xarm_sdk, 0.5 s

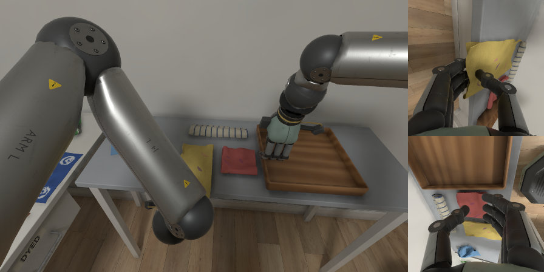R 582 -153 134, 26 5 -96, -97 1 -26, 24, tips 0 -22 145, 23 20 147, 0 20 147, -23 20 147. L 481 83 12, 72 0 -70, 70 -1 72, 0, tips 0 7 143, 23 -12 147, 0 -10 146, -23 -11 146. Base. Camera 139 6 551, 75 7 -65, 9 -100 0
right.set_servo_cartesian([581.8, -152.8, 133.8, -165.0, 3.0, -90.0])
right.set_gripper_position(163)
right.move_thumb(0.0, -21.6, 144.9)
right.move_index(23.0, 19.5, 146.6)
right.move_middle(0.0, 20.4, 147.0)
right.move_ring(-23.0, 20.1, 146.6)
left.set_servo_cartesian([481.1, 83.2, 12.2, 134.2, -0.4, 89.8])
left.set_gripper_position(0)
left.move_thumb(0.0, 7.3, 142.9)
left.move_index(23.0, -11.9, 146.5)
left.move_middle(0.0, -9.9, 146.0)
left.move_ring(-23.0, -11.3, 146.5)
base.move(0.0, 0.0, 0.0)

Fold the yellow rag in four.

right.set_servo_cartesian([581.9, -152.7, 133.7, -165.0, 3.0, -90.0])
right.move_thumb(0.0, -21.7, 144.9)
right.move_index(23.0, 19.7, 146.4)
right.move_middle(0.0, 21.1, 146.3)
right.move_ring(-23.0, 20.2, 146.5)
left.set_servo_cartesian([487.6, 82.9, 39.8, 139.4, -0.6, 89.8])
left.move_thumb(0.0, -0.4, 139.1)
left.move_index(23.0, -12.1, 146.6)
left.move_middle(0.0, -2.3, 143.0)
left.move_ring(-23.0, -12.1, 146.7)
base.move(0.2, -0.1, 0.0)
